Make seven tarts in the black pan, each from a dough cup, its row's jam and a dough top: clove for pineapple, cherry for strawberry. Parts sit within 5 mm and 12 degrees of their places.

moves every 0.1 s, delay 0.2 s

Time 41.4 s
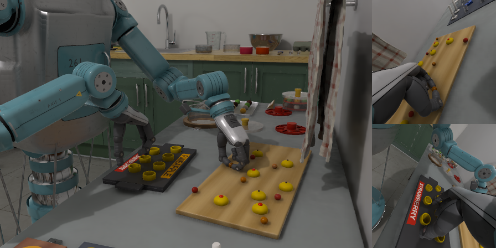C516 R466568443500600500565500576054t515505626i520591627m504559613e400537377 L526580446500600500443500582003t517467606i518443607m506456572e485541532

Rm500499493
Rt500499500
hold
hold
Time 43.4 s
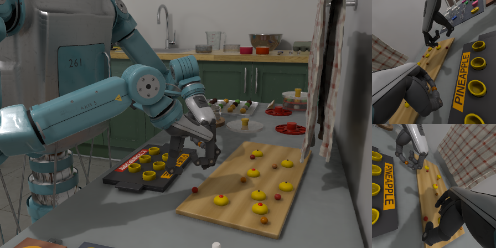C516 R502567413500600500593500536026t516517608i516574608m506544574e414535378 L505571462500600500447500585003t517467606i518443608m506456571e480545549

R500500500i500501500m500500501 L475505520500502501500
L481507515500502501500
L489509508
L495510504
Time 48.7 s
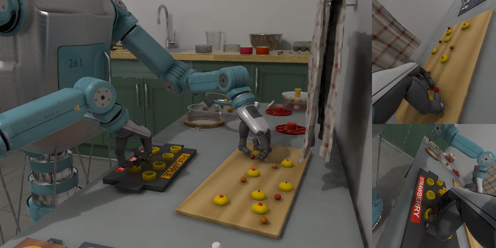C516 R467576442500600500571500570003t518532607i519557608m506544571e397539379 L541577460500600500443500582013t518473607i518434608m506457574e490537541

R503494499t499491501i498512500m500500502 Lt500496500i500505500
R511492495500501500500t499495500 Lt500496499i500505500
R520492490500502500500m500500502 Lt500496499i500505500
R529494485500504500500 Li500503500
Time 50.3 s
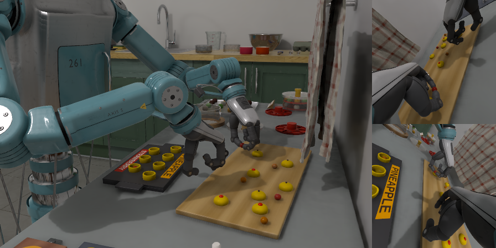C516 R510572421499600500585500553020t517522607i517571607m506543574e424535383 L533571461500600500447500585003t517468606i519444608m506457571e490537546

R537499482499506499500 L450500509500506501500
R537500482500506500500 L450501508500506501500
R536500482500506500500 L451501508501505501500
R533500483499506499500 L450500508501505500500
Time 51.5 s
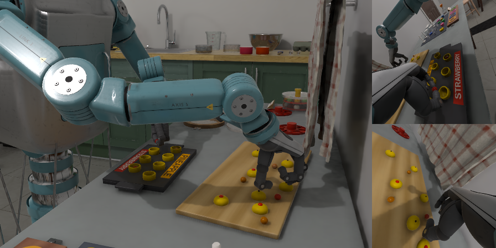C516 R544572405500600500594500534020t517522607i517571607m506543574e451522396 L478572470500600500465500594003t518468606i519444608m506457571e470548562

L500505500500500500500
R500500500
hold
hold
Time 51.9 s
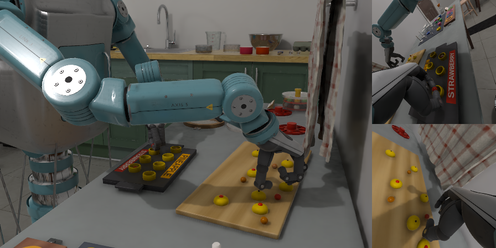C516 R544572405500600500594500534020t517522607i517571607m506543574e450522396 L476575471500600500466499594003t518468606i519444608m506457571e469549563

R501508500t500505500i500495501
R501515500
R500518500 Lt500501500i500499500
R499515500i501494500 Lt500502500i500498500
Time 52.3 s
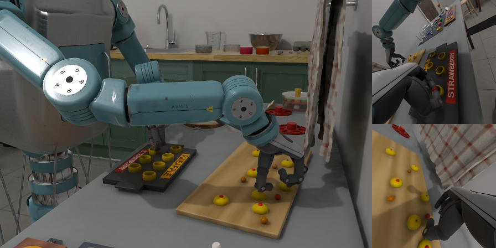C516 R544574404500600500594500534017t517524607i517569608m506543574e451522397 L476576471500600500466500594003t518468606i519444608m506457571e469549563

R500510500t500502500i501494500 Lt500503501i500497500
R500506500i501494500 Lt500504500i500496500
Rt501503500i501494500 L501497499t499508501i498489500m500500501
R500502500t500503500i500495500 L504494498t498508500i498488500m500500502
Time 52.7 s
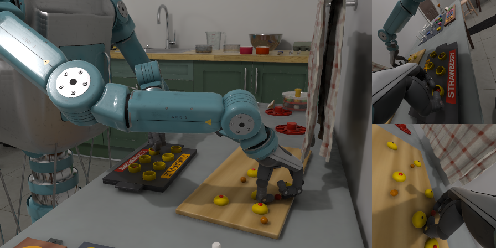C516 R544579404500600500594500534010t517528607i518562608m506543574e451523399 L476576471500600500466500594007t518471607i519441608m506457571e469549563

Rt500504500i500495500 L513491495t499504500
Rt500504500i500495500 L522492493500499500500m500500502
Rt500500499i500499499 L532494489500497500500
Rm500500499 L538497487500496500500
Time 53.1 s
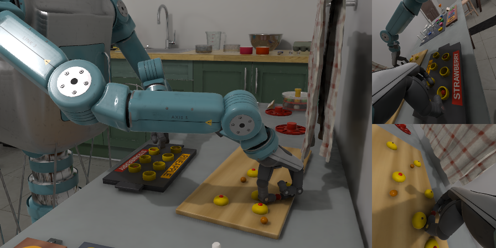C516 R544579405500600500594500534004t517532607i518557608m506543574e452523399 L480573469500600500466500594020t517478607i517429608m506457573e471548561

Rm500500498 L541499486500496500500
R499501500t500501499i500499500 L541500485500496500500
R499497500m500500498 L540500485500496500500
R499492500 L541499486499496500500
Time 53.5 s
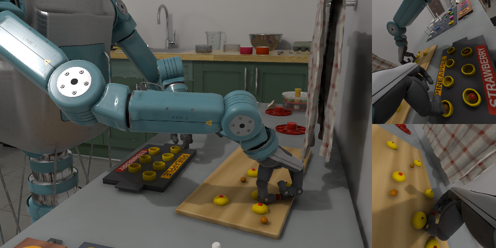C516 R544580405500600500594500534004t517531606i519557607m506544573e452523399 L495572464500600500461499592020t517477607i517429608m506457574e477546556

R498484501 L541499486499496499500
R495479504500499500500i500499500 L540500486500496499500
R485480511500498500500 L540500486500496499500
R474484519500497500500 L540500485500496500500
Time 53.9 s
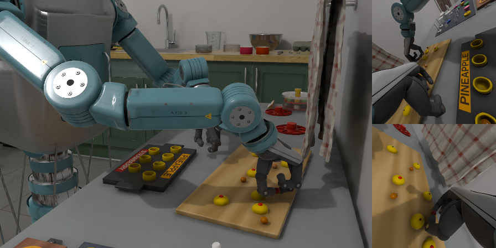C516 R543575405500600500594500534003t517532606i519557608m506544571e450523397 L512572458500600500456500590020t517477607i517429608m506457574e483543548

R464490526500497500500 L541500486500495500500
R459496530500497500500 L541500486499496499500
R457500531500497500500 L540500486499496499500
R457500531500497501500i500499499 L540500486500496499500
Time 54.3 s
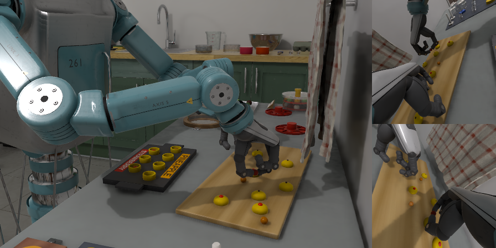C516 R531569413500600500593500538003t517532606i519556608m506544571e441529391 L530572452499600501450499587020t517477607i517429608m506457574e489538539

R458500531501497501500 L537500487500496499500
R458501532501497500500 L533500488500496499500
R457501532500497500500t501500501 L525500491500496500500
R457500531500497501500e478509497 L517499494
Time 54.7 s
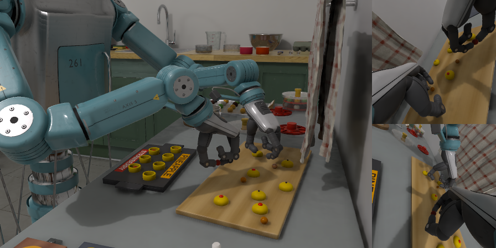C516 R513569426501600500591500541003t517532606i519556607m506544571e429536388 L546572447499600500446500584020t517477607i517429608m506457574e494531528

R458500531 L509500497500499499500
R458500531500497501500i500499500
R458500531t500501499
R459501531501497500500
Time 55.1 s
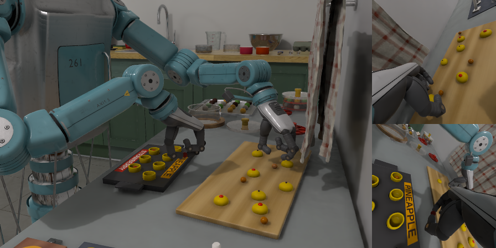C516 R495569439501600500590500544003t518532607i519556607m506544571e419541387 L552572444500600500443499582020t517477607i517429608m506457574e496525521

R462502528501497500500
R466504524500497501500
R474508519
R482511514500498500500
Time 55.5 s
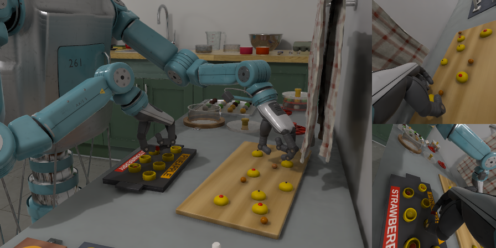C516 R480570450501600500588499548003t518532606i519556608m506544571e411546390 L552572444500600500443500582020t517477607i517429608m506457574e495525521

R490511508i500498499
R495511503
R499508500
R500505499
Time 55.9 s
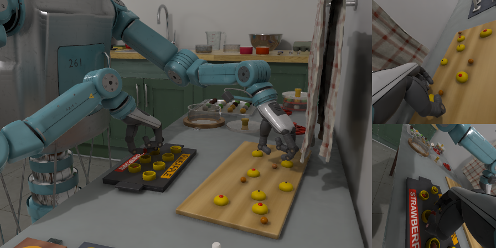C516 R472574456501600500587500550003t518532606i519556608m506543571e406548392 L552572444500600500443500582020t517477607i517429608m506457574e495526522

R501503500
hold
R500500500
hold
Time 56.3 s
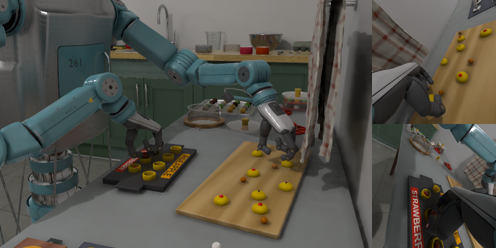C516 R472576456500600500587500550002t518532606i519556608m506543571e404548392 L552572444500600500443500582020t517477607i517429608m506457574e495526522

hold
Ri500499500 L500508500t500495500i500505500
Ri500499500 L500516500
Rt500499500i500501500 L500518500i500505500
Rt500498500i500502499 L500514500i501505500
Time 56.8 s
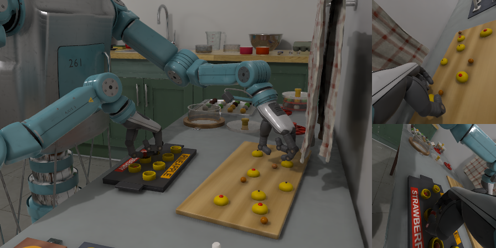C516 R472576456500600500587500550002t518532606i519556608m506543571e404548392 L552572444500600500443500582020t517477607i517429608m506457574e495526521

Rt500497500i500503500 L500509500t500499500i500505500
Rt500496500i500503500 L500506500t501498500i501505500
R501497499t499492501i498511500m500500501 L500503500t501497500i501505500
R502493497t499491500i498513500m500500502 Lt500496500i500505500
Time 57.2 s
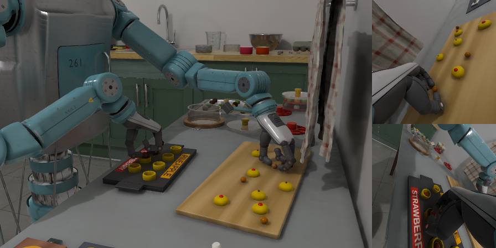C516 R472576456500600500587500550005t518530606i519558607m506543571e404548392 L552579444500600500443500582011t517472607i518436608m506457574e494527520

R508491491500501500500t499495500 Lt500496500i500505500
R515492483t499499500m500500502 Lt500496500i501505500
R521495475500501501500 Lt500499500i500501500
R524497470500502500500 Lt500501499m500500499
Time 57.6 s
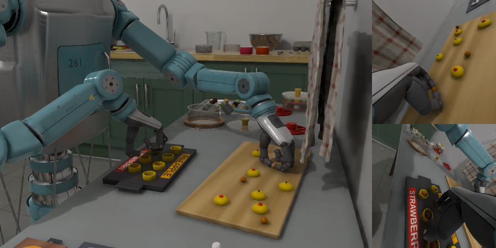C516 R473574455501600500587499550020t517521606i517570608m506543573e406548391 L552579444500600500443500582004t518469607i518442608m506457574e494527520

R526498468500503500500 Li500500499m500500498
R527500467 Lt500499499i500501500
R527500467500502500500 L500497500
R526500467500502500500 L499492500m500500499
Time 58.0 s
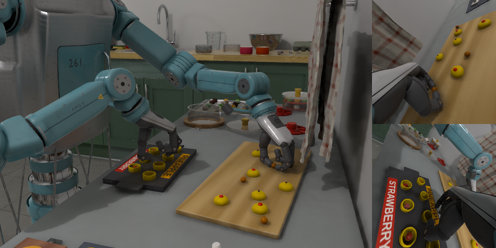C516 R483572443500600500588500547020t516522607i517571608m506543574e409543386 L552580444500600500443500582004t517469606i518443608m506457573e494527520

R526500468500502499500 L496485500
R526500468500503499500 L489480500i500502499e503501512
R527499468 L476482500500501500500
R526500468500502500500 L464487501500502500500
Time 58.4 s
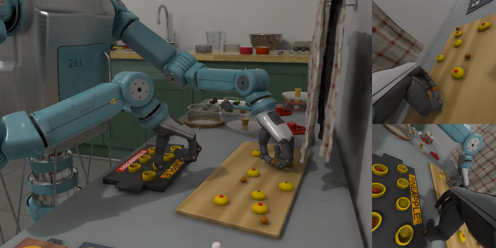C516 R494572429500600500589500545020t516522607i517571608m506543574e412539381 L551576444500600500443500582003t517467606i518443608m507457572e494527521

R526500468500502500500 L454494501500502501500
R526500468500503500500 L449497500500502501500
R526500468 L447500500
R526500468499502500500 L446500500500502500500
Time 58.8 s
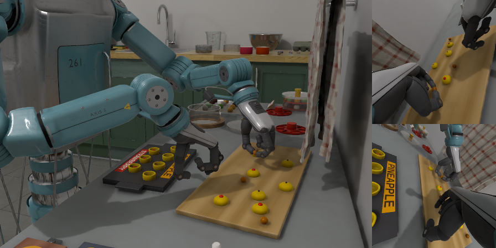C516 R505572416500600500591500542020t516522607i517571608m506543574e417535379 L538571445500600500445500583003t517467606i519443608m507457572e492532529

R527499468499502500500 L446500501500502500500
R527499468500503499500 L446500501500502501500
R526500468500503499500 L446500501500502501500
R525500468 L447500500
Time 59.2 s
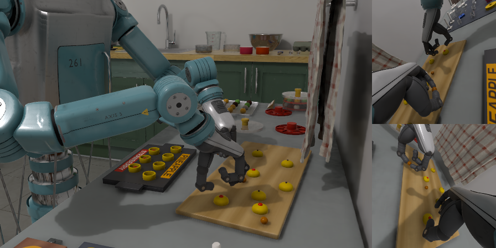C516 R516572402499600500592500539020t516522607i517571608m506543574e425531380 L515571445501600500447500585002t517467606i519443608m507457572e485541534

R524500471499502500500 L451501500500502500500
R521500474499503500500 L457503501
R516500480 L466505501501502501500e490507500
R511500486 L475507500
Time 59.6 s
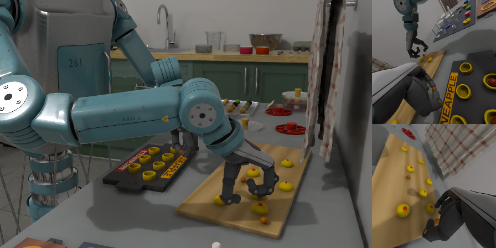C516 R527572389500600500593500536020t516522607i517571608m506543574e434526382 L493571445501600499449501586002t517467606i519444608m507457572e477547535

R506500492500501500500 L485508500
L492509500
R500500500 L498507500
L500506500
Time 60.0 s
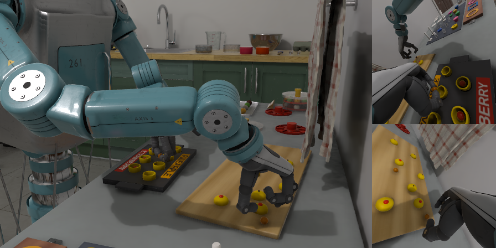C516 R532572383500600500594500534020t516522607i517571608m506543574e440522384 L482573445500600500450500587002t517467606i519444608m507457572e473549535

R500501500
hold
hold
R500508500t501505500i501495500 Li500501500
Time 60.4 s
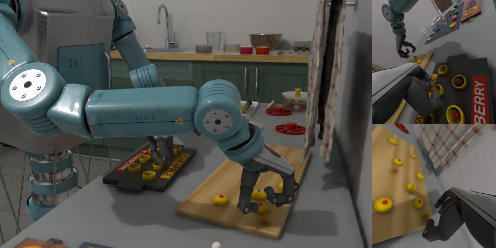C516 R532572383500600500594500534020t516522607i517571608m506543574e440522384 L481576445500600500450500587002t517467606i519444608m507457572e472550535

R500516500 Li500501500
R500518500i501495500 Lt500501500i500499500
R500514500i500495500 Lt500502500i500498499
R500510500t500501500i500495500 Lt500503500i500497500
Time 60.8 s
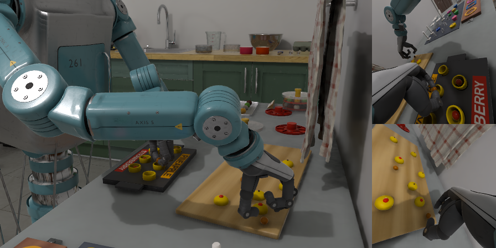C516 R532575383500600500594500534015t517525607i517568608m506543574e441523385 L481576445500600500450500587002t517467606i518443608m507457572e472550535

R500506500t500502500i500495500 Lt500504500i500497500
Rt500503500i501495500 L501497499t499508501i498489500m500500501
Rt500504499i500495500 L504494498t499508500i498488500m500500502
Ri500495500 L512491495t500505500
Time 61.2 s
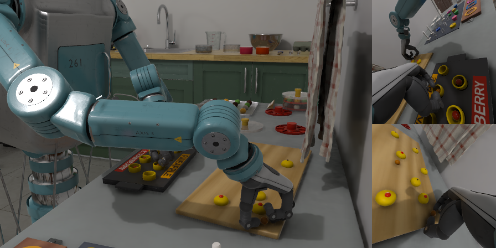C516 R532579383500600500594500534010t517528607i518562608m506543574e441524386 L481576445500600500450500587007t517471606i519441608m507457572e472550535

Rt500504500i500495500 L521492492500499500500m500500502
Rt500503500i500495500 L530494488
Rt500499500i500499500 L537497485500498500500
Ri500500499m500500499 L539499483
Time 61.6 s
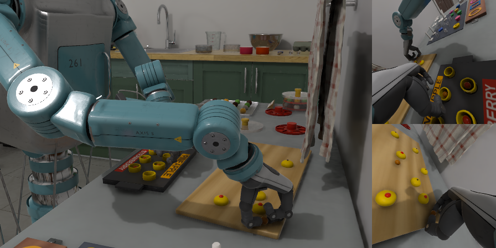C516 R532579383500600500594500534003t517532606i518557608m506543574e441524386 L486573443500600500450500587020t517478606i517429608m507457574e475548533

Rm500500498 L539500483499498500500
R500498500t501502500i500499500 L539500484499498499500
R499492500m500500498 L540500484500498499500
R498483502 L539500484500498500500
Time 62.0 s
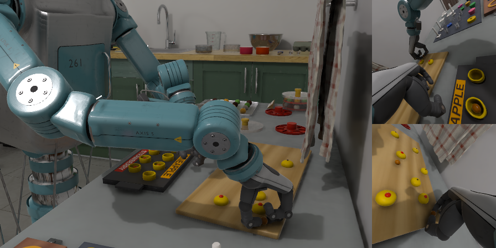C516 R532580383500600500594500534004t517531606i519557607m506543574e441524386 L500572437499600501448499586020t517478606i517429608m507457574e480543527

R494477506500499499500 L538499485500497500500
R483479515i500498499 L535499486
R472484524500498500500 L531500487500498499500e513478485
R464492531t499500499 L524500490e514479490
